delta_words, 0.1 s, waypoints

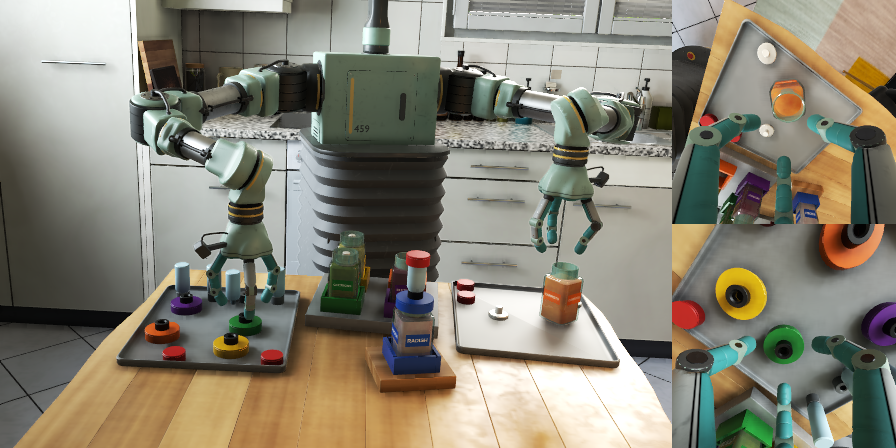R -141 467 1089, 0 100 -1, -25 1 97, 71, tips 0 -44 146, 38 22 146, -38 22 146. L 426 366 1177, 0 100 0, 84 0 -55, 61, tips 0 38 146, 33 -19 147, -33 -19 146. Base. Camera 525, 1 28 96, 100 -4 0

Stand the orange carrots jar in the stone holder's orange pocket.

R right 0 tipaway 0 close 1t500501500i500500500m500500500 L right 21 down 19 away 3 ccw 2 open 1t500500500i501500500m500500500 B499500500
